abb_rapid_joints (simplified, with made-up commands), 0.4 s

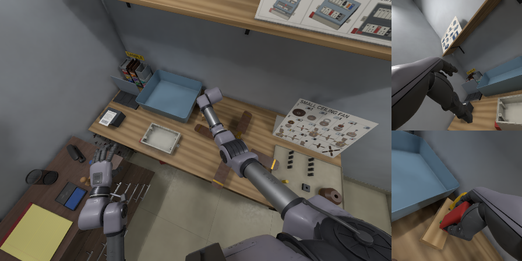R joints 42 -4 44 -17 -51 24, 706 -258 178, 0 0 -100, 96 -27 0, 36, tips 15 22 124, 23 72 125, 5 72 126, -13 70 122, -32 66 110. L joints -25 17 131 12 -23 4, 448 280 328, 70 -12 -71, -70 12 -71, 96, tips 15 12 123, 26 -105 124, 5 -106 125, -16 -106 122, -40 -102 103. Torso joints 625. Base. Head -18 66. Camera 216 -18 915, 39 -13 -91, -31 -95 0
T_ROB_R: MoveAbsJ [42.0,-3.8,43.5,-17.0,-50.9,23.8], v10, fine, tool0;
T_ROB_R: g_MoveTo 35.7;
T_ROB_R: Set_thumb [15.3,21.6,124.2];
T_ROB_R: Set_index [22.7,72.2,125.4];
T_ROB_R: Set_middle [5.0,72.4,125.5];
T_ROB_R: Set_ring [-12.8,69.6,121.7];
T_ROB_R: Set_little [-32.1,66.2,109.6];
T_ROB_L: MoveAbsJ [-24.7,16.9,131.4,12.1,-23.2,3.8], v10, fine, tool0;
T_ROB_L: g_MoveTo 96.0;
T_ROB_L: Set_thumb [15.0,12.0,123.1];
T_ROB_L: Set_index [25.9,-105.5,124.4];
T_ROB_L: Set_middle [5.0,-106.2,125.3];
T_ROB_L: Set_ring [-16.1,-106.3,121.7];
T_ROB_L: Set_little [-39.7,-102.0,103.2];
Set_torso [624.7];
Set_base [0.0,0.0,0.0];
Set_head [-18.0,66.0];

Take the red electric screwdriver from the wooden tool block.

T_ROB_R: MoveAbsJ [41.9,-4.2,56.8,-14.9,-63.3,19.3], v200, fine, tool0;
T_ROB_R: g_MoveTo 21.2;
T_ROB_R: Set_thumb [19.3,60.7,108.6];
T_ROB_R: Set_index [20.7,49.2,118.4];
T_ROB_R: Set_middle [5.0,58.6,121.3];
T_ROB_R: Set_ring [-12.8,63.6,120.1];
T_ROB_R: Set_little [-32.4,65.9,109.6];
T_ROB_L: MoveAbsJ [-24.7,16.9,131.4,12.2,-23.2,3.7], v10, fine, tool0;
T_ROB_L: Set_thumb [15.0,11.9,123.1];
T_ROB_L: Set_index [25.9,-105.4,124.4];
Set_head [-17.9,66.0];
